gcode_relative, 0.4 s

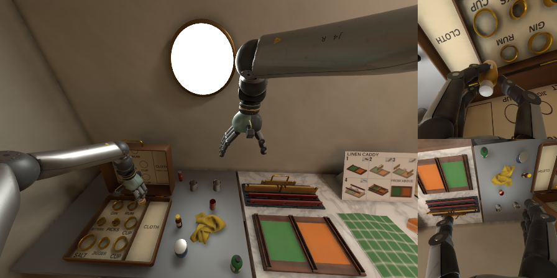R 553 -91 480, 0 0 -100, 0 100 0, 126, tips 0 -75 145, 23 74 147, 0 74 147, -23 74 147. L 591 412 123, 0 -3 -100, 40 92 -3, 32, tips 0 26 144, 23 -5 145, 0 -24 146, -23 -10 147. Base. Head 3 33. Camera 146 7 784, 84 5 -54, 6 -100 0

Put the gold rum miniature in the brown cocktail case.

T2 G91 G1 X1.5 Y57.4 Z-11.7 A0.0 B0.0 C0.0 S17.5
T2 M100 (index) 0.0 -1.0 0.0
